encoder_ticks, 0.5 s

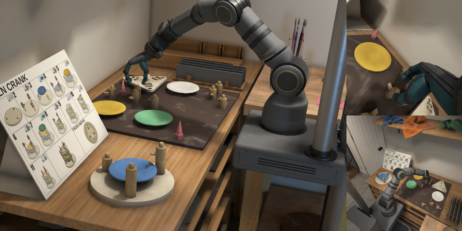R joints 3 42 -28 85 62 35 -67, 596 -162 961, 0 1 -100, 100 4 0, 39, tips 13 13 104, 18 65 105, 3 65 105. Torso joints 589. Base. Camera -5 1542 1589, 24 -89 -39, -96 -28 6
2079,2525,1730,3014,2753,2450,1289,39,13,13,104,18,65,105,3,65,105,589,0,0,2048

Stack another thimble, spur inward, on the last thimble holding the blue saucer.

2079,2546,1716,2988,2748,2436,1332,39,13,13,104,18,65,105,3,65,105,589,0,0,2048
